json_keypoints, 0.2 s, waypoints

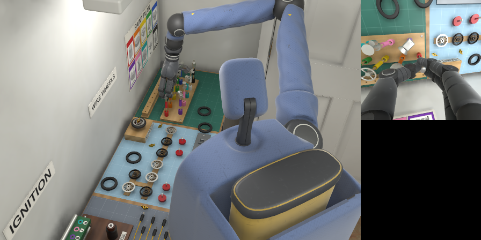R 751 -125 126, -4 14 -99, -64 75 14, 0, tips 0 -9 174, 15 -1 173, -15 18 178. Base. Camera -551 519 1249, 66 -36 -66, -47 -88 1
{"arm": {"points": [756.4, -141.6, 244.3, 757.9, -132.1, 124.2, 745.0, -117.0, 127.0], "thumb": [0.0, -9.5, 174.4], "index": [15.2, -0.5, 173.1], "middle": [-15.2, 18.2, 178.4]}, "base": [0.0, 0.0, 0.000]}

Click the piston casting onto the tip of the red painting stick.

{"arm": {"points": [755.3, -141.7, 251.2, 757.9, -132.4, 131.2, 745.1, -117.3, 133.8], "thumb": [0.0, 14.0, 161.7], "index": [15.2, -10.3, 167.6], "middle": [-15.2, -7.6, 168.0]}, "base": [0.0, 0.1, 0.000]}
